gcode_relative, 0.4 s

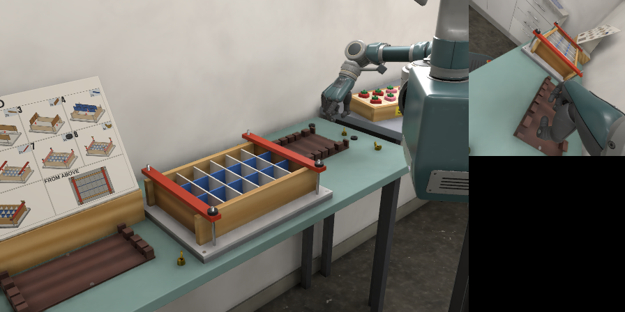R 232 -541 89, 1 0 -100, 61 79 0, 19, tips 17 23 106, 17 71 108, 6 44 74, -10 40 66, -22 39 59. Base. Camera 275 926 660, 18 -88 -43, -98 -19 -3

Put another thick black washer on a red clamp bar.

G91 G1 X-31.2 Y-59.8 Z-43.7 A0.2 B0.1 C22.5 S19.1
M100 (base) -0.2 -0.2 0.0
